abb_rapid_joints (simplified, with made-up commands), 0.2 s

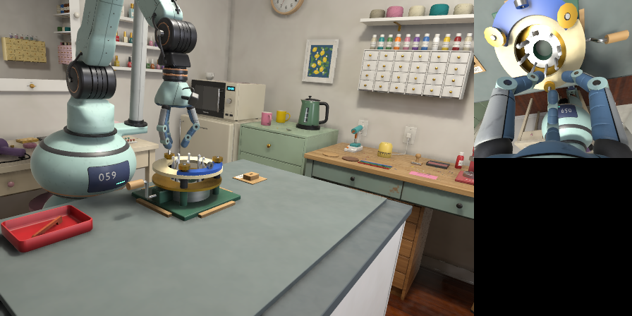R joints 2 13 116 1 46 130, 415 -17 157, 0 0 -100, -68 -73 0, 33, tips 0 -25 147, 21 12 146, -21 12 146. Torso joints 310. Base. Camera 1036 -553 334, -59 76 -25, 78 63 7
MoveAbsJ [2.4,13.0,116.1,0.5,45.6,130.4], v10, fine, tool0;
g_MoveTo 33.2;
Set_thumb [0.0,-24.7,146.7];
Set_index [21.3,12.1,146.1];
Set_middle [-21.2,12.3,146.4];
Set_torso [309.7];
Set_base [0.0,0.0,0.0];

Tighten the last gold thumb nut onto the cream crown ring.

MoveAbsJ [4.7,18.5,107.8,0.7,47.9,103.5], v300, fine, tool0;
Set_thumb [0.0,-23.9,146.7];
Set_index [21.5,12.1,146.0];
Set_middle [-21.4,12.3,146.4];
Set_base [-0.1,0.0,0.0];
